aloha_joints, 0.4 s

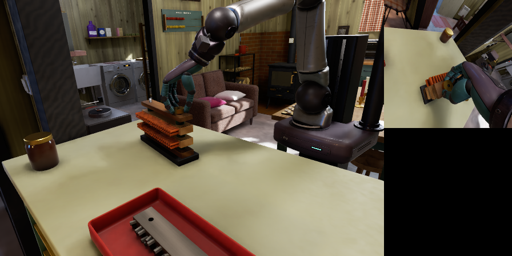R joints 8 14 5 91 -34 52 61, 572 -97 1109, 0 0 -100, 67 -74 -1, 23, tips 13 29 124, 22 65 125, 4 69 125, -12 63 122, -27 65 109. Torso joints 655. Base. Camera 916 449 1294, -54 -77 -35, -81 59 -4
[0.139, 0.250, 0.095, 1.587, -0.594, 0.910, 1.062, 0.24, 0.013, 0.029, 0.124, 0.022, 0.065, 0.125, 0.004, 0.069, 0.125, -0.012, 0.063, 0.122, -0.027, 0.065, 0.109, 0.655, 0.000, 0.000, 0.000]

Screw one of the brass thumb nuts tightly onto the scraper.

[0.076, 0.320, 0.091, 1.493, -0.685, 1.144, 1.405, 0.09, 0.022, 0.050, 0.117, 0.021, 0.055, 0.122, 0.004, 0.058, 0.121, -0.012, 0.064, 0.122, -0.027, 0.065, 0.109, 0.655, 0.000, 0.000, 0.000]
